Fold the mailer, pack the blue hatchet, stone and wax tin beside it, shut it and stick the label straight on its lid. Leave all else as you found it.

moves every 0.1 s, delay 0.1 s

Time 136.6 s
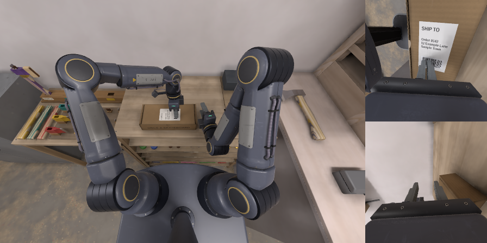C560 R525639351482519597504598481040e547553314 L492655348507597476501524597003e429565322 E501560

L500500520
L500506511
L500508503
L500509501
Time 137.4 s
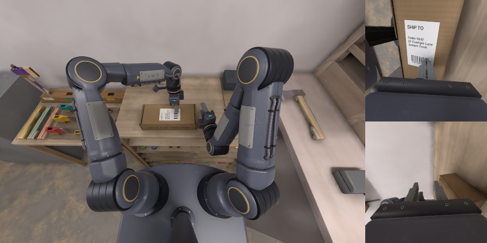C560 R525639351482519597504598481040e547553315 L492656356507597476501524597002e431569325 E501560

L499496499
L497487499500500500540
L488475498502500500540e491482486
L476469496504499499540e482475477
L461470495507499498540
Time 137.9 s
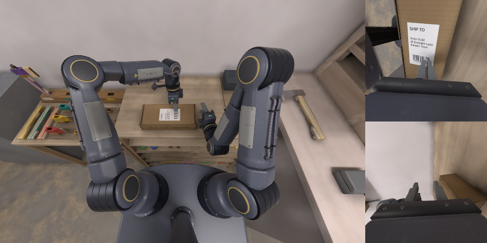C560 R525639351482519597504598481040e547553314 L491652356507597476501524597003e430566322 E501560

L449474495509499498536
L443477495511499497500
L443480494512499496500
L444483494514498494500
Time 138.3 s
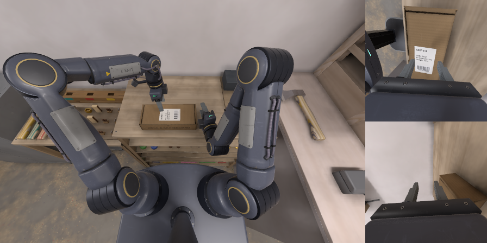C560 R525639351482519597504598481040e548553314 L471640354510599489500511599060e416554306 E501560

L447486495515498493500
L455489496514498495500
L469493497510498497500
L485496499
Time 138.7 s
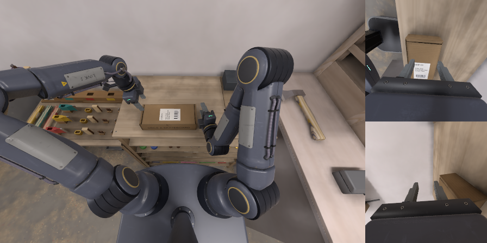C560 R525639351482519597504598481040e548553315 L450634352519598510497490599060e407545282 E501560

hold
L500499500500500500500
hold
hold
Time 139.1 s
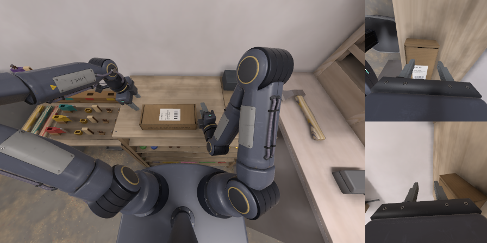C560 R525639351482519597504598481040e548553314 L445633352520597514496486599060e406544278 E501560

hold
hold
L502499499
hold
hold
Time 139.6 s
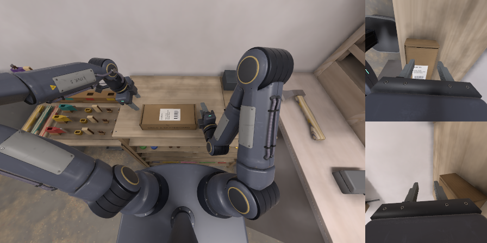C560 R525639351482519597504598481040e548553315 L446633352520597514496486599060e406544278 E501560

hold
hold
hold
hold
